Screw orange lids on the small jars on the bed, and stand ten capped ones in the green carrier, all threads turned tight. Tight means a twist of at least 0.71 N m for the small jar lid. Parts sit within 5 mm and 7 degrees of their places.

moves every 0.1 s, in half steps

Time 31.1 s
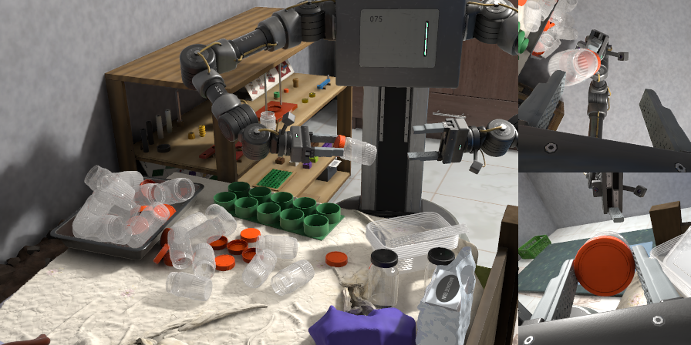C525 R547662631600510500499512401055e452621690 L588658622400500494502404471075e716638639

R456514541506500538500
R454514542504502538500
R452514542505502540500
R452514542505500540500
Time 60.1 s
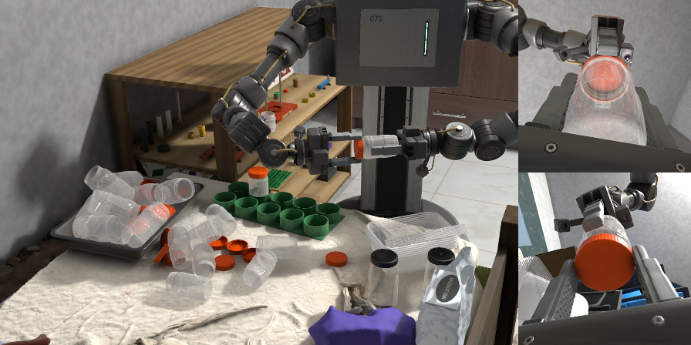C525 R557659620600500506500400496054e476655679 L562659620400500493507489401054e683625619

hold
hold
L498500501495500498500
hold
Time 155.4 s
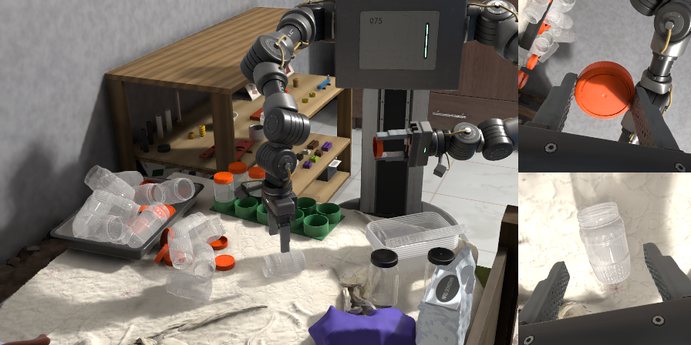C525 R503703583498600499469501595076e500607642 L566658620400500496501404473054e696642625

hold
hold
R500500500
hold
hold
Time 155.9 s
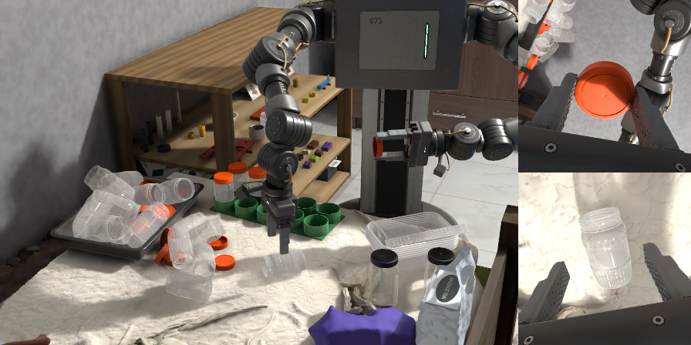C525 R503703583497600498468500595076e501608641 L566658620400500496501404473054e696642625

R500508500
R500516500
R498532501501500502500e513536498
R497546499
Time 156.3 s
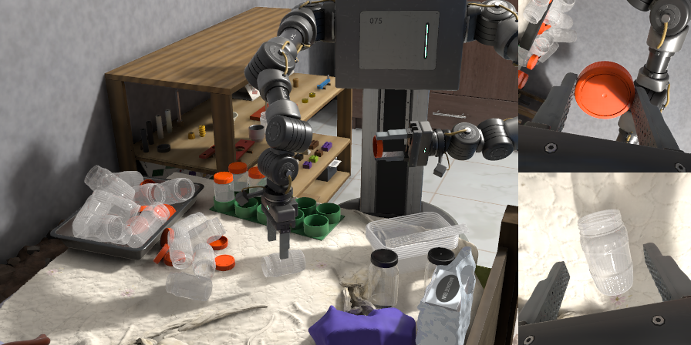C525 R503708583496600499468500595076e502611641 L566658620400500496501404473054e696642625

R498556501
R499556498499500503500
R497548499
R499538498
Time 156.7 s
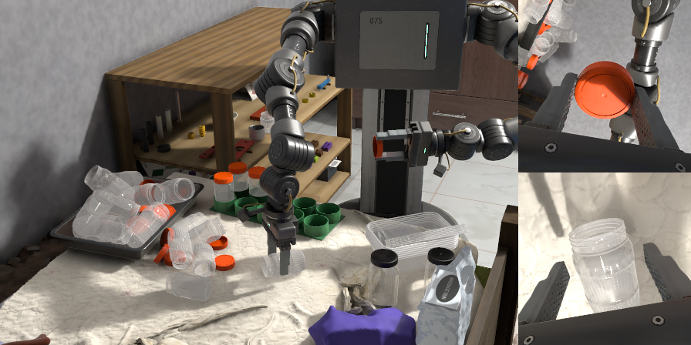C525 R502719583495600499468500595076e508622640 L566658620400500496501404473054e696642625

R497524499
R500516500
hold
hold
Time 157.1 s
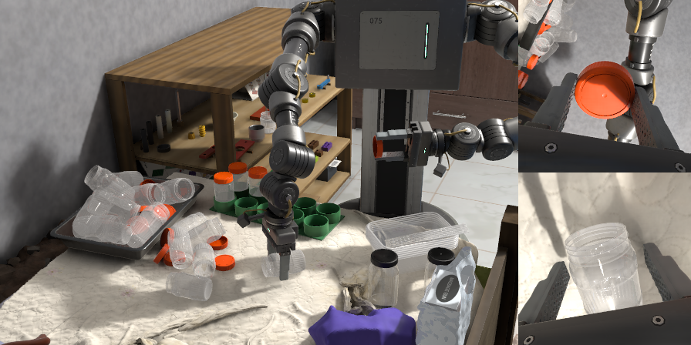C525 R502722583495600499468500595076e510625641 L566658620400500496501404473054e696642625

hold
R500500500500502500460
R500500500500502500460
R500500500500500500460
R500498500500500500460
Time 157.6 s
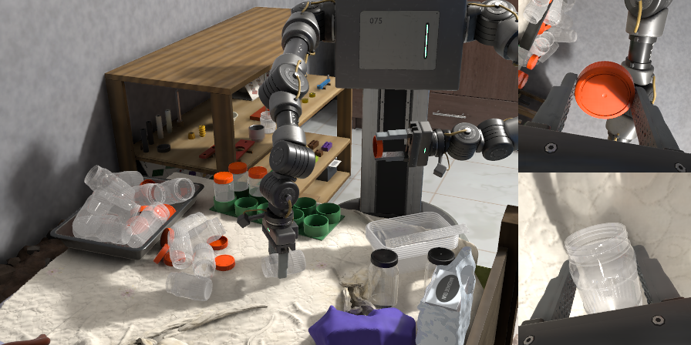C525 R502722583495600499469500595055e511625641 L566658620400500496501404473054e696642625

R500498500500500500460
R500500500500500500490
R500496500500500500490
R501486502500500500490
R501468502500498500500
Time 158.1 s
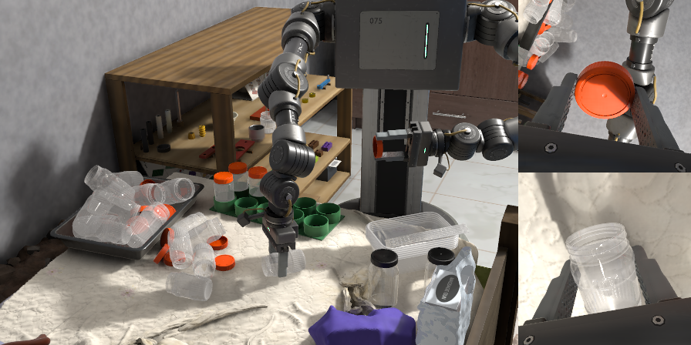C525 R502721583495600499469500595053e510624640 L566658620400500496501404473054e696642625

R501450502500494500500
R506432504500488500500
R510420511502480499500
R518414522504472498500
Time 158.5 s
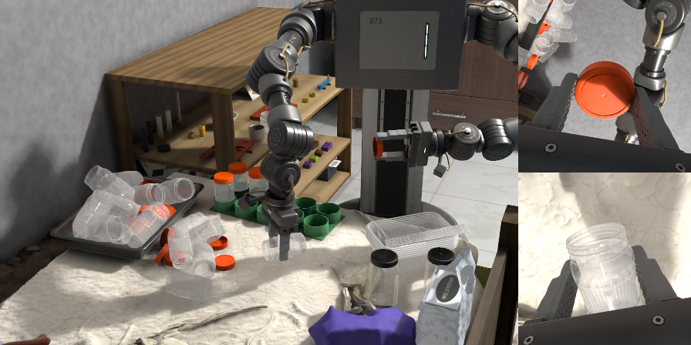C525 R503710583495600498463500593053e502612641 L566658620400500496501404473054e696642625

R527416536503466496500
R536424549503462496500
R543428557504460498500e459424525
R546430560504460498500
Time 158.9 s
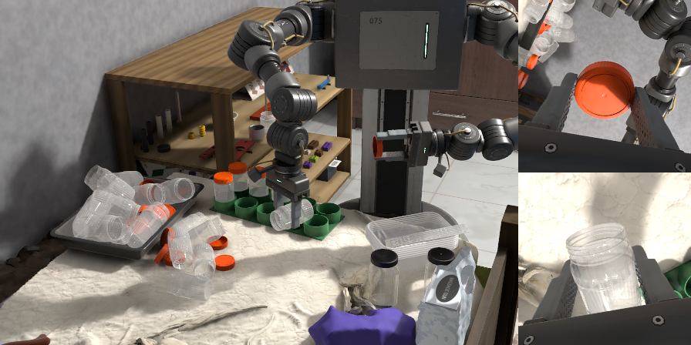C525 R510691593497600498438499579053e491596646 L565658620400500496501404473054e696643625

R547430561504460498500
R547430561504460498500
R547432561504458498500
R549434560504458498500
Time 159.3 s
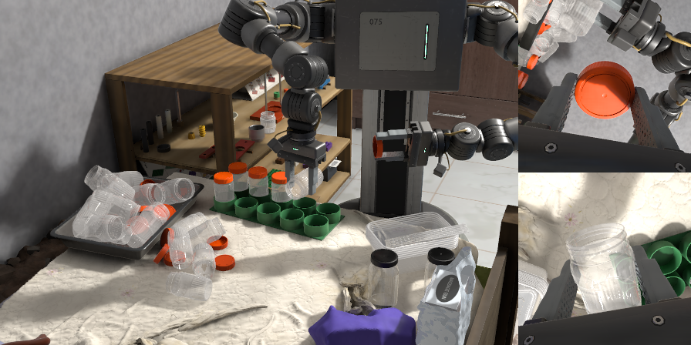C525 R520677605498600499418499557053e487583651 L566658620400500496501404473054e696643625

R551434560504460498500
R551442552503462496500
R555454542503464496500
R553470529504464498500
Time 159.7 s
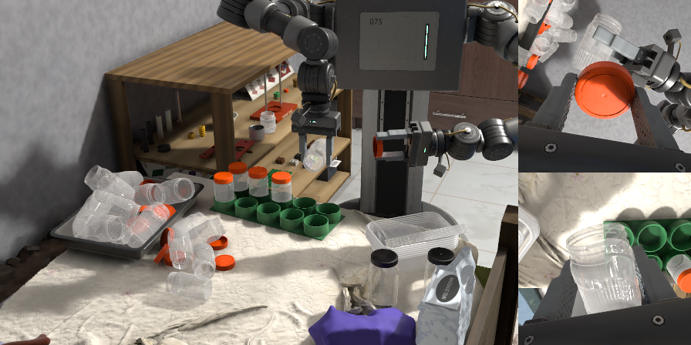C525 R530665616499600499405500532053e487574654 L566658620400500496501404473054e696643625

R544484516502462499500e528476493
R530494507502452499500
R514498502500438500500
R503500501500420500500 L496500500
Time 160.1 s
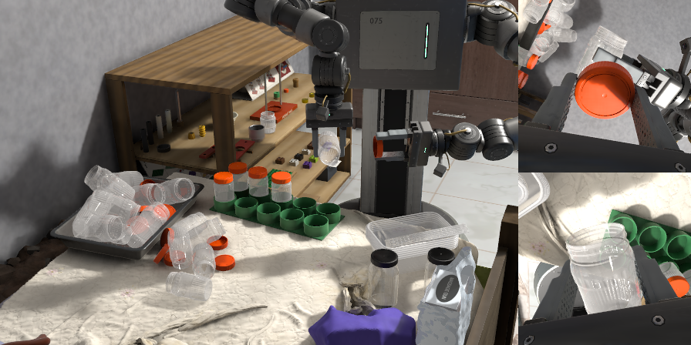C525 R537662618500600500400500504053e492570653 L566658620400500496501404473054e696642625

R500500500499400498500 L488500499
R500500500501390497500 L475500499
R498500501500388500500e511480503 L461500498
R500500500500388500500 L450500499
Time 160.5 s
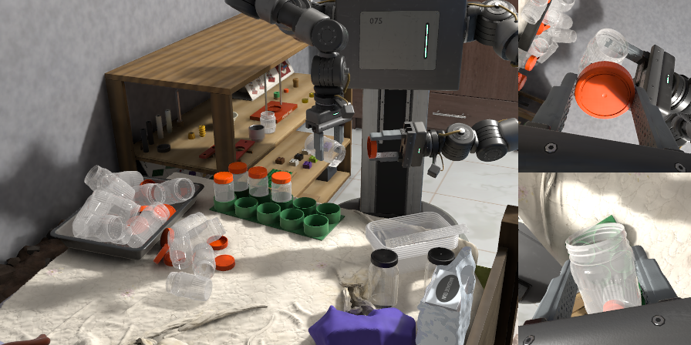C525 R537663618500600500429500430053e493567653 L561658619400500496501404473054e692644623

R500498500500386500500 L448500500
R500500500500398500500 L454500499
R500500500500418500500 L468500498
R498500501500448500500 L484498499
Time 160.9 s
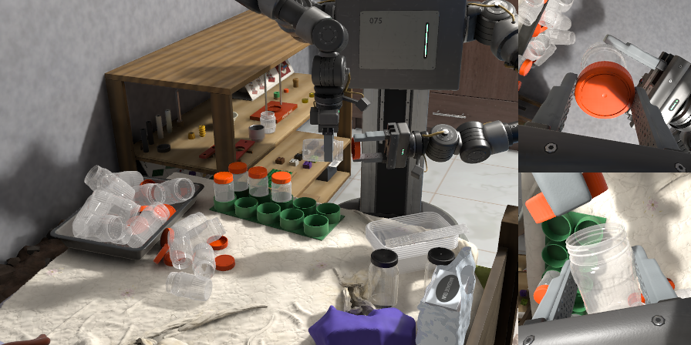C525 R537663618500600500493500400053e495564654 L551659619400500496501404473054e683646622

R500498500500476500500
hold
L500500500
hold
R503500501
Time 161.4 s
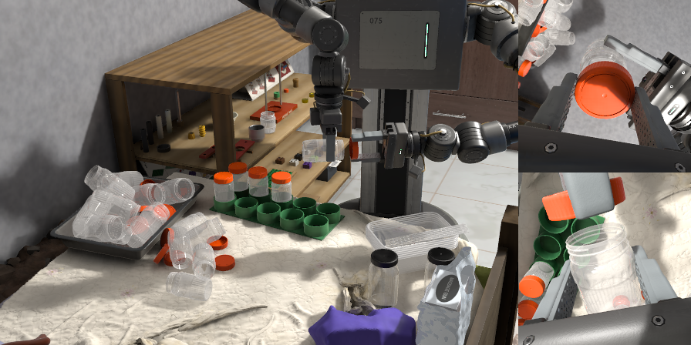C525 R537662618500600500503500400053e495564654 L551658619400500496501404473054e682646621

R507500501499500498500
R514498502
R521496503501500497500
R524498503e516494496
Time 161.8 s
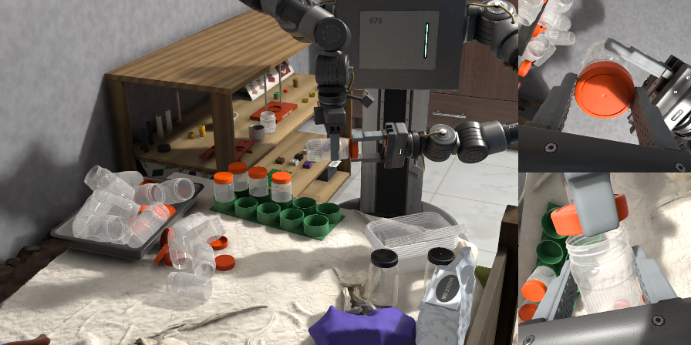C525 R540662619501600500503500400053e496564653 L551658619400500496501404473054e682646621

R523500502 Le498494496
R519500502
R514498502 L500500500
R512498501 L497500499487500500500
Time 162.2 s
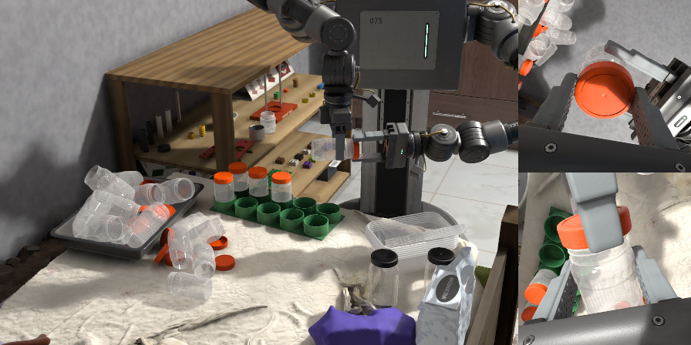C525 R543662619500600500503500400053e499563652 L551659619400500497500404474054e683644621

L495500498460498500500
R509498500500500496500 L493500499430498500500
L493500499405498499500e488484490
L496498500393500496500
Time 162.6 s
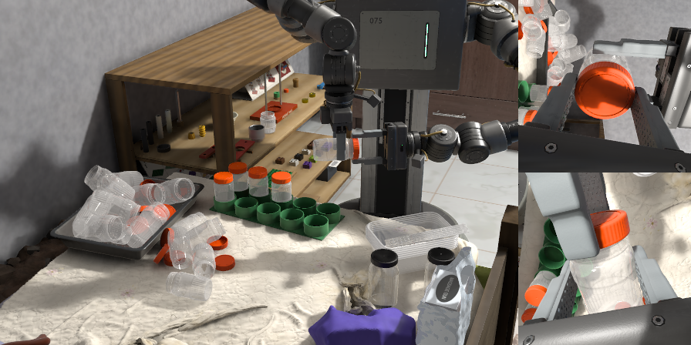C525 R543662619500600500503500400053e499563652 L551659619400500496499403526054e682643620

L497498499385500496500
L496500500385500496500e489478488
L496500500385500496500
L496500500388500496500e485476488
